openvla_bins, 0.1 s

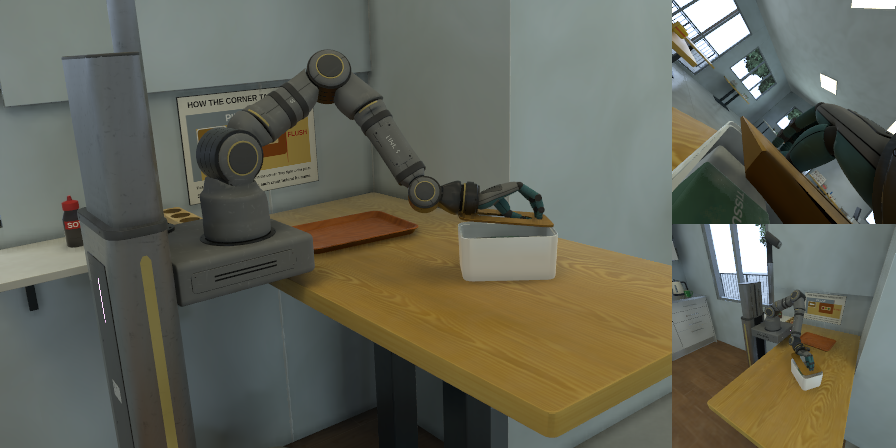R 384 -13 1298, 75 66 3, 64 -73 -25, 4, tips 13 29 104, 17 45 104, 3 47 104. Base. Camera 414, -6 -96 -26

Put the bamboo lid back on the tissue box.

128 129 129 124 129 127 0 128 128 128 128 128 128 128 128 128 128 128 128
